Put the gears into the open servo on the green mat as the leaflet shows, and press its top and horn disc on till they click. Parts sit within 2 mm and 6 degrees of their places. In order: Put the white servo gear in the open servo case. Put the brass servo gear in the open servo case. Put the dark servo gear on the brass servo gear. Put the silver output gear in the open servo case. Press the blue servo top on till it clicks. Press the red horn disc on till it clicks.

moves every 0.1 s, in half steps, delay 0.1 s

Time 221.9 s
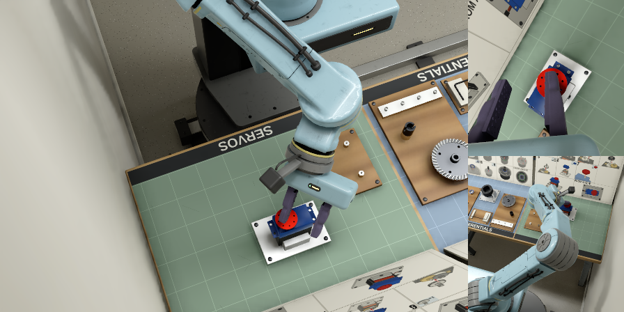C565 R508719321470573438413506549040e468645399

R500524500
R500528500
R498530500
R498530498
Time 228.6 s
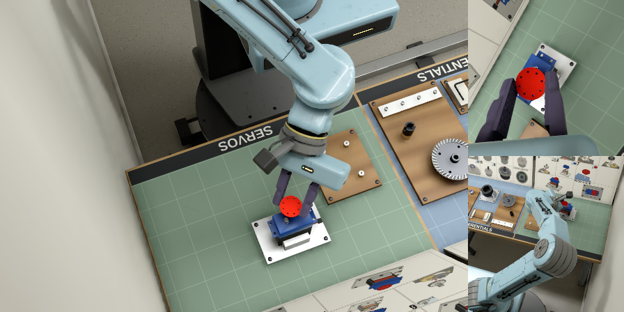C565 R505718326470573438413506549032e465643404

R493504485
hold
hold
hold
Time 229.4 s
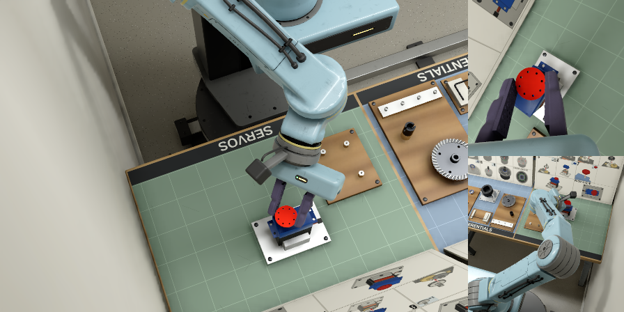C565 R504719325472573437413509549032e464645403

R500508500
R500508500e493508493
R500506500
R500506500
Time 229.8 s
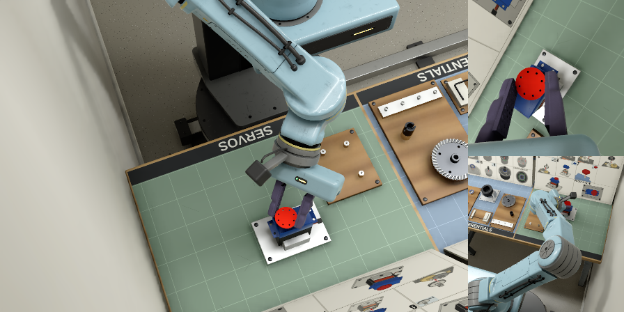C565 R504721325472573437413509549032e463646402

hold
hold
hold
hold
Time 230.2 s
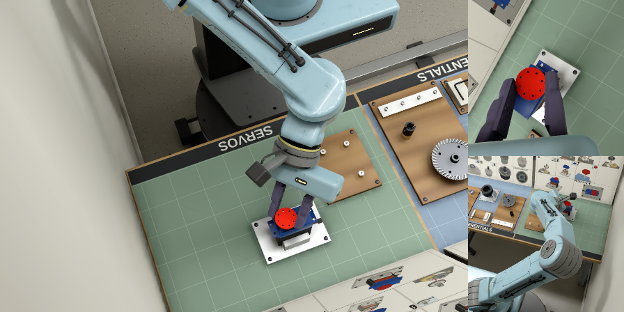C565 R504721325472573437413508549032e463646402

R498500500
hold
hold
hold
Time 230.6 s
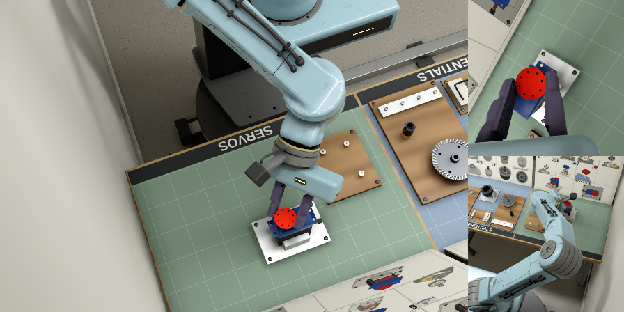C565 R504721325472573437413509549032e463646402

R502502500
R502502498
hold
hold
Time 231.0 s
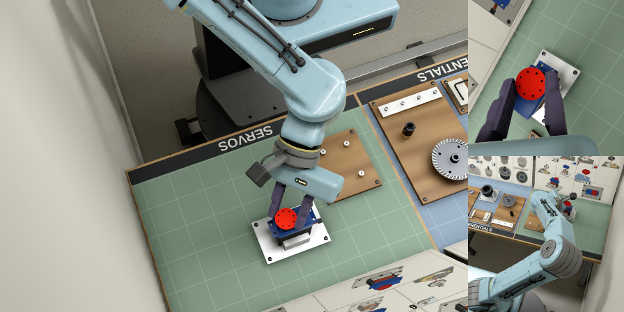C565 R504721324472573437413509549032e463647402

hold
R500500500500500500510
R500500500500500500508
hold
hold
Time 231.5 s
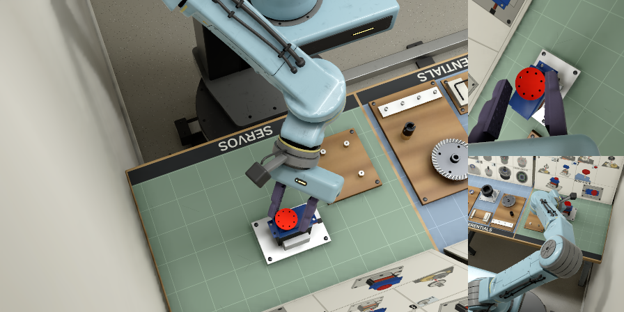C565 R504721324472573437413509549040e463647402

hold
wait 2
R500500500500500500460
hold
hold
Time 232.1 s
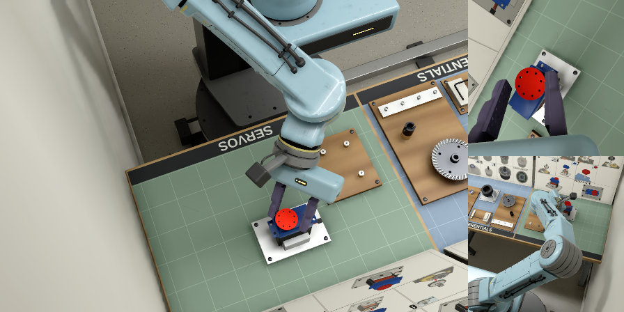C565 R504721324472573437413509549035e463647402

hold
hold
hold
R498502502498500498500
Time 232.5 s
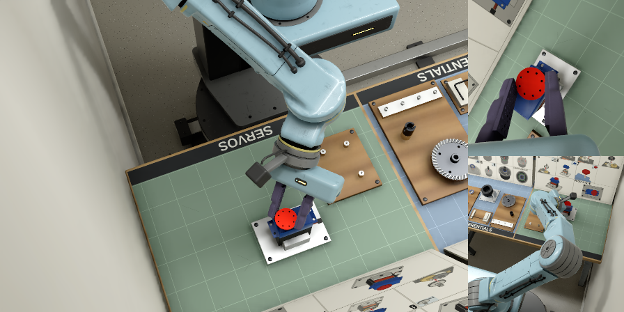C565 R504721324472573437413509549032e463647402

R498502502495500495500
hold
hold
hold
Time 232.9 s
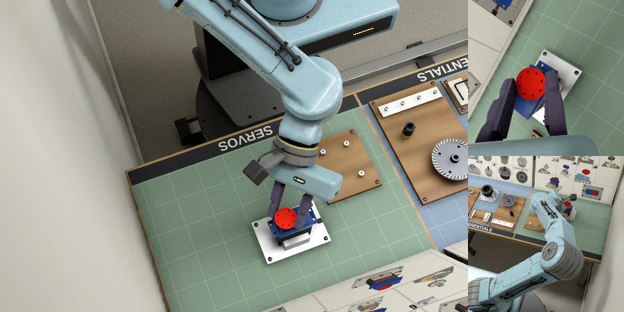C565 R504721325474572435413512548032e461647402

R500500500500500500510
R500500500500500500509
R500500500
hold
